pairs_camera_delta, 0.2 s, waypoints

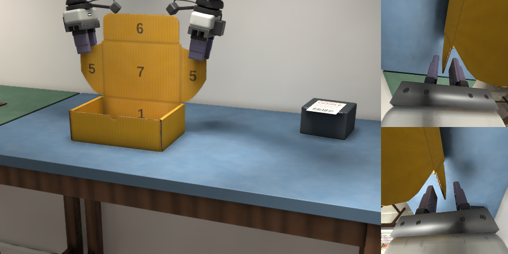R 23 -185 1265, -18 93 32, 32 -25 91, 38. L -282 -215 1363, 15 97 21, -32 25 -91, 24. Base. Camera 413, 0 -95 -30

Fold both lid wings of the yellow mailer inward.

R: position x=-1 y=+11 z=+4 grip=-14 | L: position x=+2 y=+11 z=+2 rotation rx=+0.1 ry=+0.0 rz=-0.1 grip=-2 | base forward=+0 left=+0 turn_left=+0.0
